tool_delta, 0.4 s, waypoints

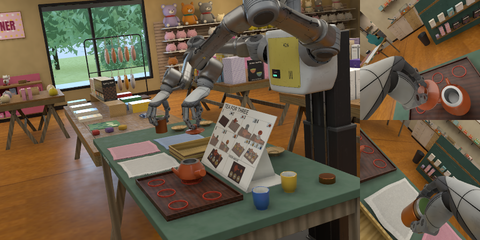R -138 399 1829, -1 100 0, -80 0 -60, 51, tips 13 16 134, 25 82 135, 7 85 136, -11 78 131. L 16 343 1444, 0 100 -1, 77 0 64, 12, tips 16 -33 134, 26 -61 136, 7 -61 135, -12 -47 60. Base. Camera 593, -2 21 98, 99 11 0

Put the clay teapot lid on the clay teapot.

R500500499500500500485t497521496i499488498m500493499r500500500 L540495572500501506488t500486496i498507497m500505498r500501500
